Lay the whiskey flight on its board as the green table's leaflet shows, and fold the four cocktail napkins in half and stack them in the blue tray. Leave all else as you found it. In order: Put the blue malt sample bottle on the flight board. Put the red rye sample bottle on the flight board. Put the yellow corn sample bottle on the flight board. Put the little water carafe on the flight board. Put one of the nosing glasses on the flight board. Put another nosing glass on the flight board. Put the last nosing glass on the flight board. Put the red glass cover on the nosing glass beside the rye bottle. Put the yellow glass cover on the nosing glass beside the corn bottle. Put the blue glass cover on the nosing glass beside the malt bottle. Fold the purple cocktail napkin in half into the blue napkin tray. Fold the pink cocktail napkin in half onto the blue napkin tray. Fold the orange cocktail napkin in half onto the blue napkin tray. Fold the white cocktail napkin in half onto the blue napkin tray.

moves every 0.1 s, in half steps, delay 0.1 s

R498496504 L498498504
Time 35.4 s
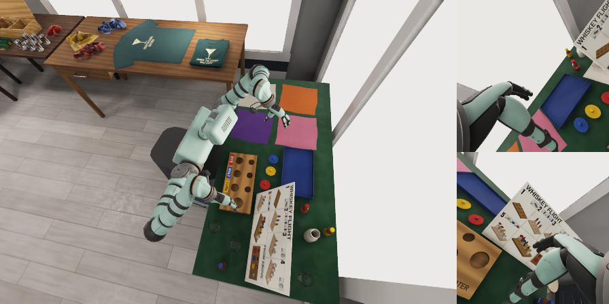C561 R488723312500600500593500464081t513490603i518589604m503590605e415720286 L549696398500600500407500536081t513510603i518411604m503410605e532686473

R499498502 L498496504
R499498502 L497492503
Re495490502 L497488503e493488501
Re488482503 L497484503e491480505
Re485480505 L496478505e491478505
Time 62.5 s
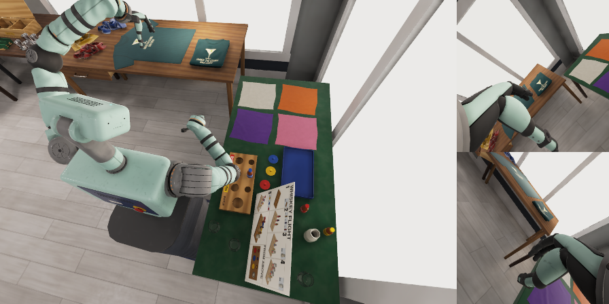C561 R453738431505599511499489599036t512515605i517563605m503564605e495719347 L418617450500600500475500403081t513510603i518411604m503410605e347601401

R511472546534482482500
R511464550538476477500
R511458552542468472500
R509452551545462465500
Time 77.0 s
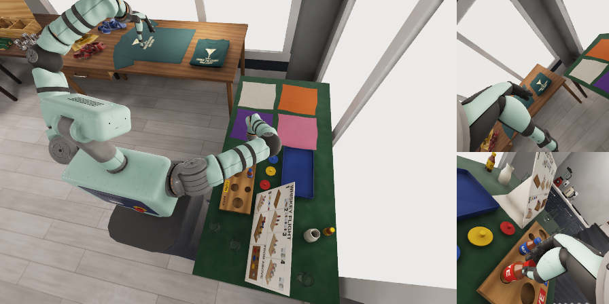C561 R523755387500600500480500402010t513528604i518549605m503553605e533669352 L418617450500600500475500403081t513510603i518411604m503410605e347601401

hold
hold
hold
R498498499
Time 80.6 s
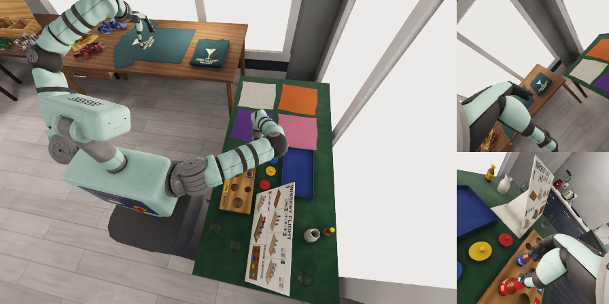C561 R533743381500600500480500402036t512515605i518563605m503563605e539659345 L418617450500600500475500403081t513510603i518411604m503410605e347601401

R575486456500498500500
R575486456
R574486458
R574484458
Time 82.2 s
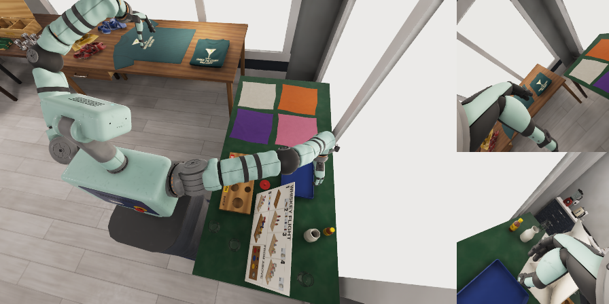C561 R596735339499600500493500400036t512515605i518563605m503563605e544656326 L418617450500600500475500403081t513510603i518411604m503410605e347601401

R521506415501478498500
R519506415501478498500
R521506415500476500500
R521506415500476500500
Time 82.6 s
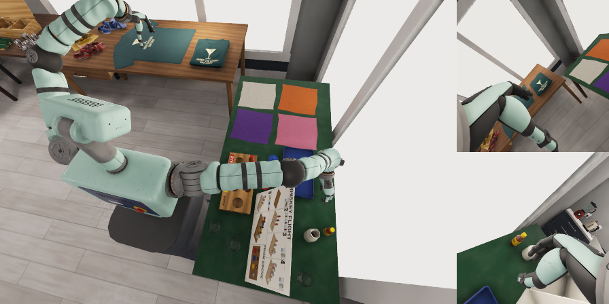C561 R602738321500600500511501401036t512515605i518563605m503563605e544652314 L418617450500600500475500403081t513510603i518411604m503410605e347601401

R521506415498478499500
R521506415500478500500
R521506415501476498500
R520506417501478498500
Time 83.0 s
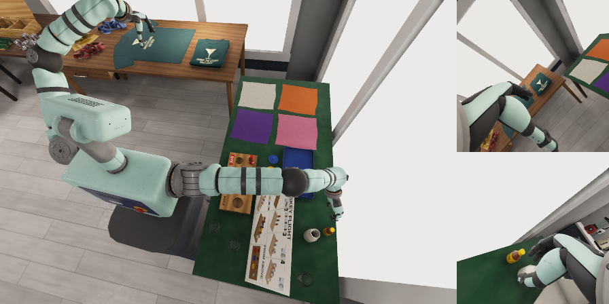C561 R607740304499600500526500403036t512515605i518563605m503563605e544651308 L418617450500600500475500403081t513510603i518411604m503410605e347601401

R517508423500480500500
R513514445500484500500
R507520468501492498500
R502526486499496497500
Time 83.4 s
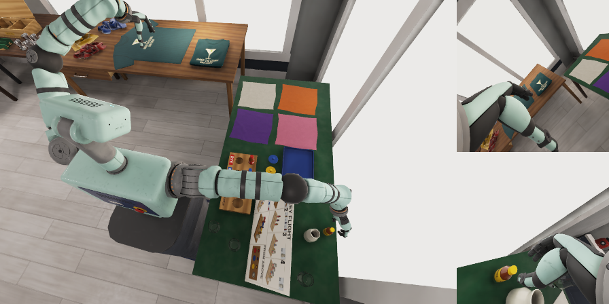C561 R611744290500600501539501408036t512515605i518563605m503563605e544653303 L418617450500600500475500403081t513510603i518411604m503410605e347601402

R500528496
R498530499500500500500
R496530500
R496528498
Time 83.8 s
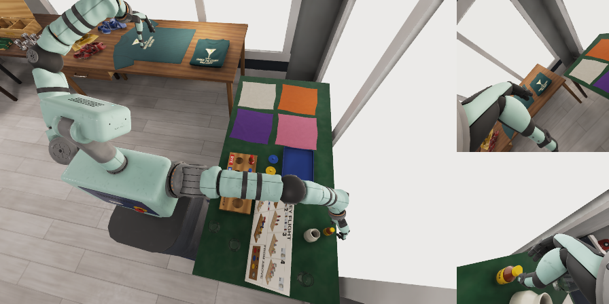C561 R611752289500600500540500408036t512515605i518563605m503563605e544660305 L418617450500600500475500403081t513510603i518411604m503410605e347601402

R497528497
R496526498
R496522500
R497514501
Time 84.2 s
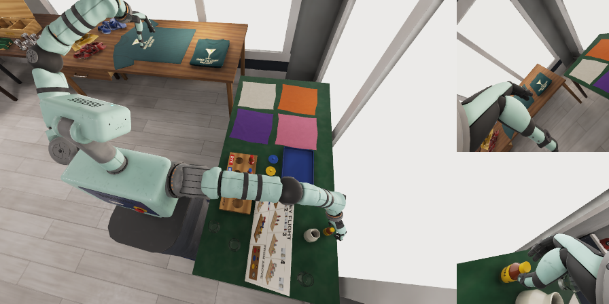C561 R611758289500600500540500408036t512515605i518563605m503563605e543666306 L418617450500600500475500403081t513510603i518411604m503410605e347601401

R498506499
hold
hold
hold
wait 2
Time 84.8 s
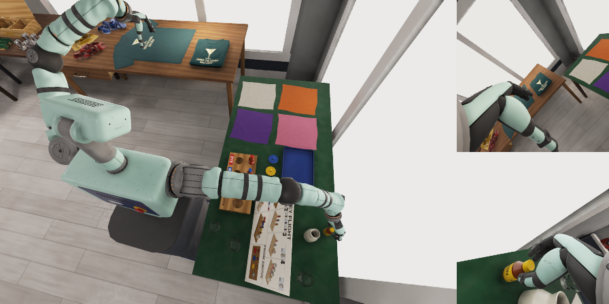C561 R611759289500600500540500408036t512515605i518563605m503563605e543668307 L418617450500600500475500403081t513510603i518411604m503410605e347601401

R497494501
hold
R498496499
hold
hold
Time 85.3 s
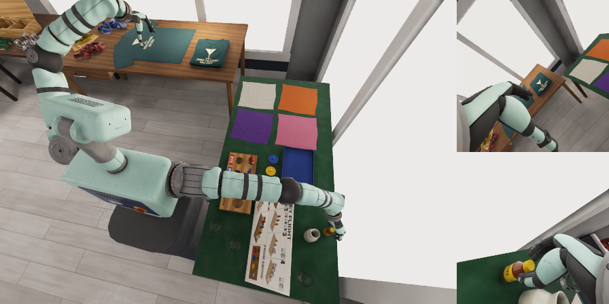C561 R611759289500600500540500408036t512515605i518563605m503563605e543668307 L418617450500600500475500403081t513510603i518411604m503410605e347601402

R498496499
Rt500504500i500497500m500498500
Rt500506500i500495500m500495500
hold
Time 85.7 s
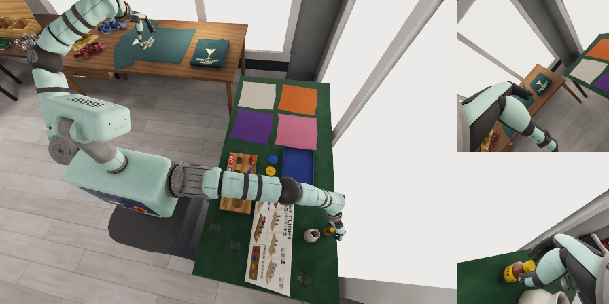C561 R611759289500600500540500408031t513518605i518561605m503561605e543668307 L418617450500600500475500403081t513510603i518411604m503410605e347601401

Rt500505500i500495500m500495500
Rt500505500i500495500m500495500
Ri500495500m500495500
Rt500504500i500495500m500495500
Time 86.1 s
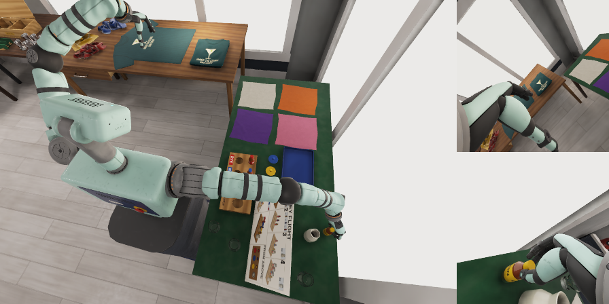C561 R611759289500600500540500408020t513523605i518555605m503556605e543668307 L418617450500600500475500403081t513510603i518411604m503410605e347601401

Rt500505500i500495500m500495500
Rt500505500i500495500m500495500
Rt500500499i500495500m501500500
Rt500503499i499499499m500499499
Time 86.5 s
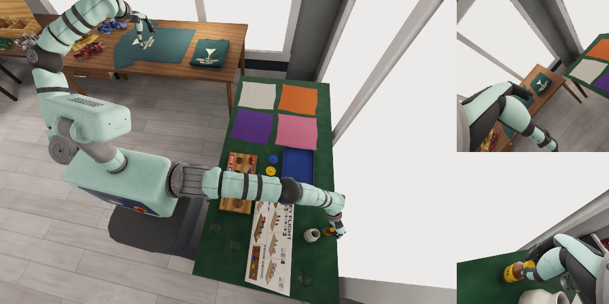C561 R611759289500600500540500408013t513525605i518550606m503552606e543668307 L418617450500600500475500403081t513510603i518411604m503410605e347601401

Rt501511497i499495498m500496498
Rt502518495i499492497m500494498
hold
Rt501515495
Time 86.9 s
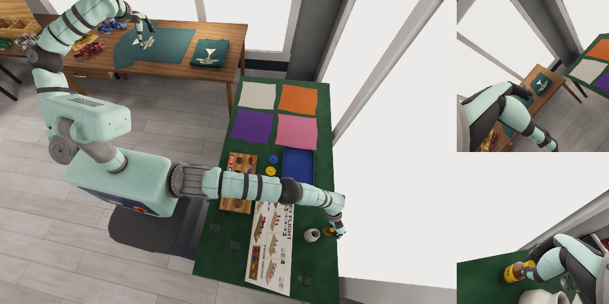C561 R611759289500600500540500408011t513528605i518549605m503552605e543668307 L418617450500600500475500403081t513510603i518411604m503410605e347601401

Rm501493497
hold
Ri499491496
hold
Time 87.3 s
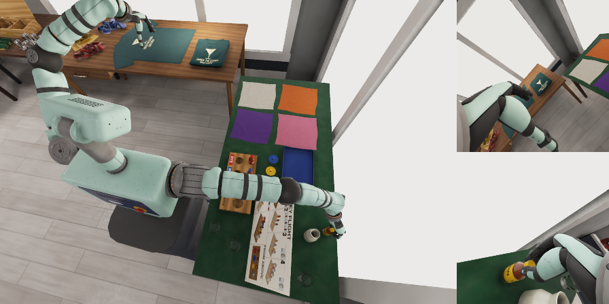C561 R611759289500600500540500408011t513528604i518549605m504552605e543668307 L418617450500600500475500403081t513510603i518411604m503410605e347601401

hold
R498490499
R497484501
R496472500
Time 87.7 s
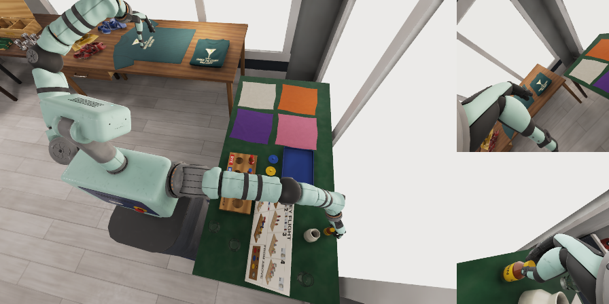C561 R611759289500600500540500408011t513527605i517549605m504552605e543668307 L418617450500600500475500403081t513510603i518411604m503410605e347601401

R494460504
R493444512
R488434523500504500500t500516494i500491497
R482444542500510500500t501518493i500490496m500492497
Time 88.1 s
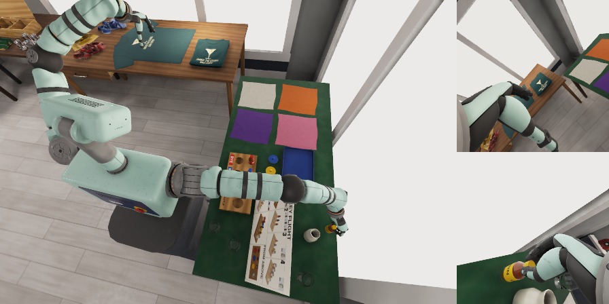C561 R610748293500600500539500408010t513528604i518549605m504552605e544655305 L418617450500600500475500403081t513510603i518411604m503410605e347601401

R481462561500516500500t501520493i499488496
R478476573500520500500i499489496
R477484579500522500500t501519493m500491496e503504538 Le504500502
R477486581500524500500
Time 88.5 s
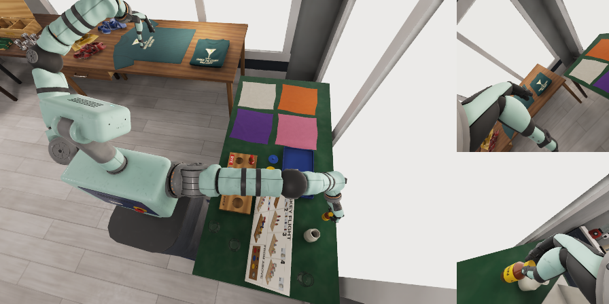C561 R606742308501600500525500403009t513528604i518548605m503552606e544652310 L418617450500600500476500403081t513510603i518411604m503410605e347601402

R476486583500526500500
R475486581499526502500
R475486581502524501500
R475486581502524501500
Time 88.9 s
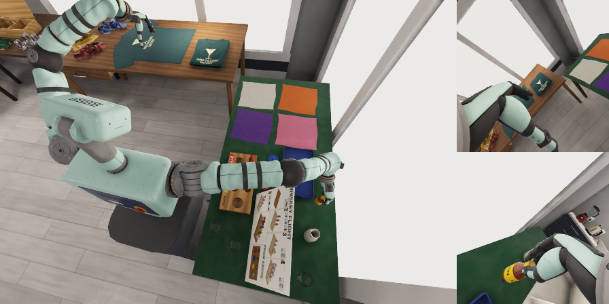C561 R601740327500600500506500400009t513528604i518548605m502552605e544655320 L418617450500600500475500403081t513510603i518411604m503410605e347601402

R475486581500524500500
R475486581500524500500
R474486578500522500500
R465486568500518500500
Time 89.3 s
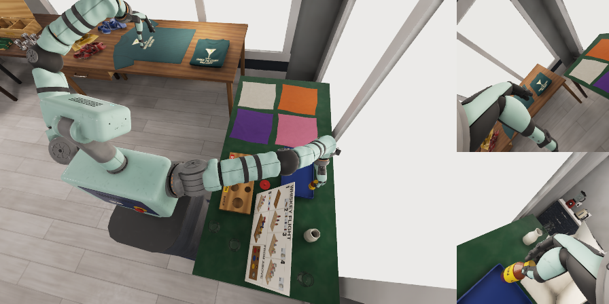C561 R596737345500600500488500401009t513528604i518548605m502552605e542660333 L418617450500600500475500403081t513510603i518411604m503410605e347601402

R453486556500516500500
R435484536
R419482518
R414482509
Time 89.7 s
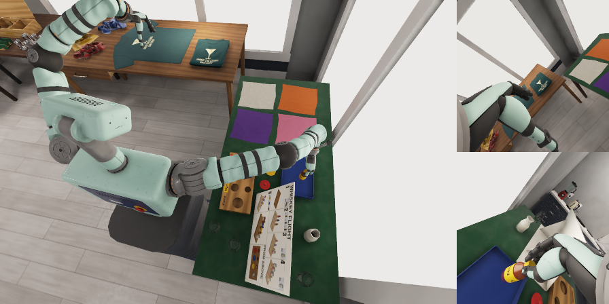C561 R582735354501600499481500402009t513528604i518548605m502552605e543653331 L418617450500600500475500403081t513510603i518411604m503410605e347601401

R414484509
R413484511
R412484513
R413484511
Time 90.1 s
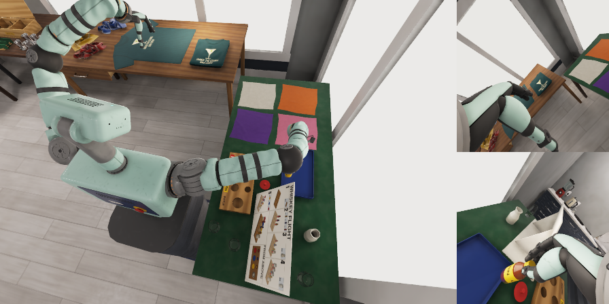C561 R564732357501600500481500402009t513528604i518548605m502552605e543647326 L418617450500600500475500403081t513510603i518411604m503410605e347601402

R414484509
R413486507t500519493m502490496
R414490498
R416496484
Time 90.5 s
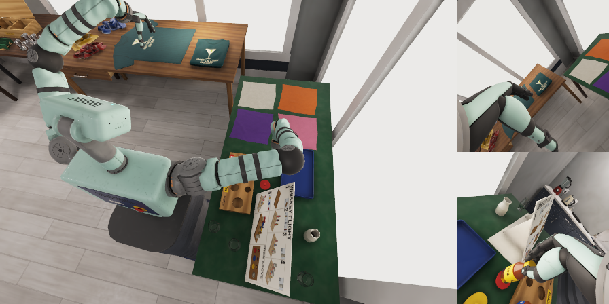C561 R547730359501600500481500402009t513528604i518548605m503552606e543645324 L418617450500600500475500403081t513510603i518411604m503410605e347601402

R419502470
R420506462
R421506460
R421508460
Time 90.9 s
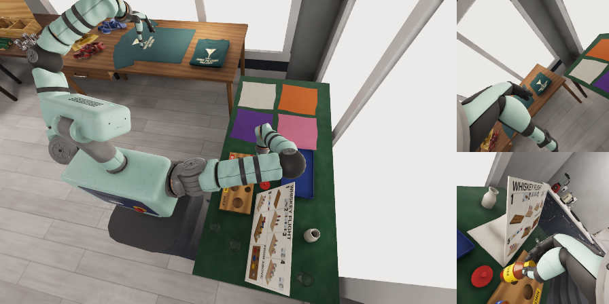C561 R528731351501600500481500402009t512528604i519548605m504553606e544644319 L418617450500600500475500403081t513510603i518411604m503410605e347601402

R427510463
R446518473
R466528483e501516513
R482534490e500520520
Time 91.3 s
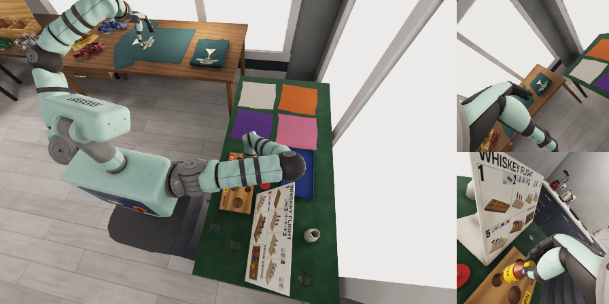C561 R516736346501600500481500402009t512528604i518547605m504553606e544647320 L418617450500600500475500403081t513510603i518411604m503410605e348602402

R495538496t502519493m500489495e502522516
R498538499e500522520
R497538497
R496532498
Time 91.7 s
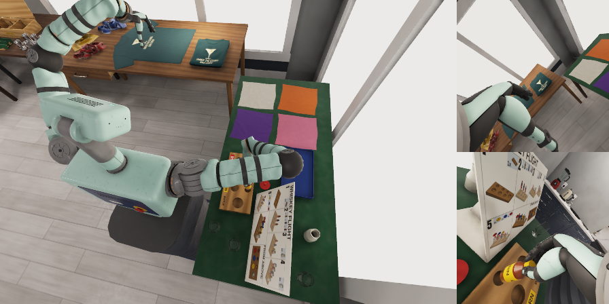C561 R516746345500600500481500402009t512528604i518547605m503552606e544652324 L418617450500600500475500403081t513510603i518411604m503410605e348601402

R496528498
R498520499
R499510497
hold
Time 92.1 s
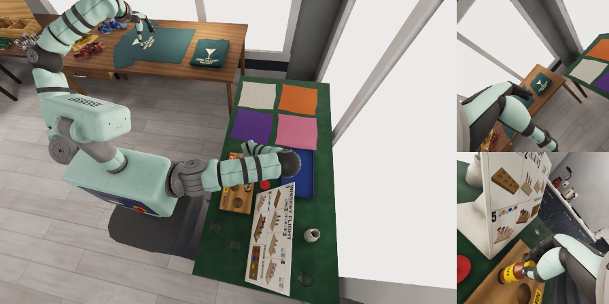C561 R516751345500600499481499402009t512528604i518547605m503552606e544656326 L418617450500600500475500403081t513510603i518411604m503410605e348601402

hold
hold
R496498498
R498502499
R498504499
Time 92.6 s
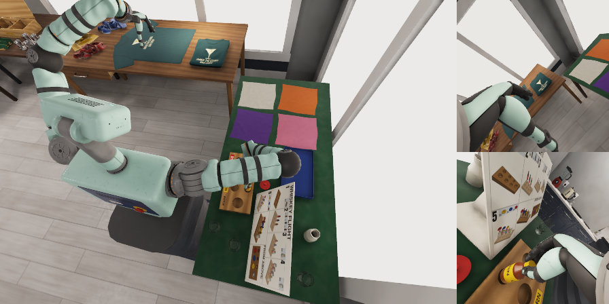C561 R516751345500600500481500402009t512528604i518547605m503552606e544656326 L418617450500600500475500403081t513510603i518411604m503410605e348601402

R499506497
R499508497
R496506498
R496504498
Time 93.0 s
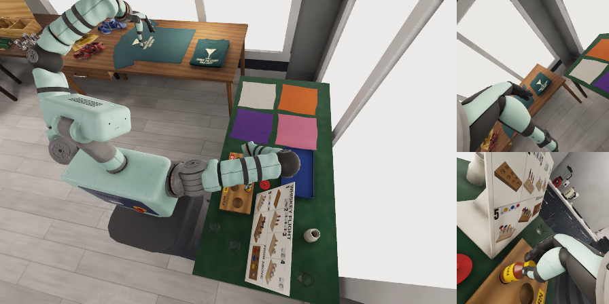C561 R516754345500600500481500402009t512528604i518547605m503552606e543658327 L418617450500600500475500403081t513510603i518411604m503410605e348601401

R498502499
Rt503519492
hold
hold
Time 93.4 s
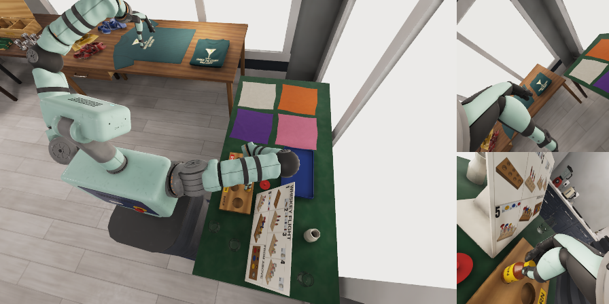C561 R516755345500600500481500402009t513529604i519548605m503552606e543658327 L418617450500600500475500403081t513510603i518411604m503410605e348601402

R499498497
R499500497
R496502498
R496504498
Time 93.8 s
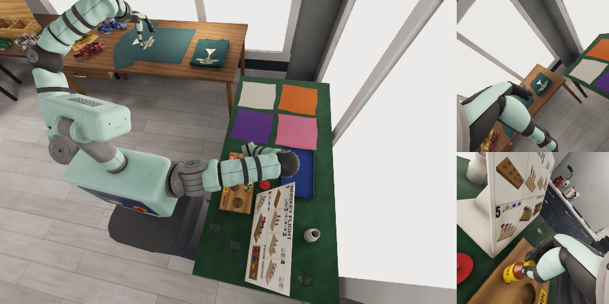C561 R516755345500600500481500402009t513529604i519548605m503552606e543659328 L418617450500600500475500403081t513510603i518411604m503410605e348601402

R498504499
R498504499
R498502499
R498500499
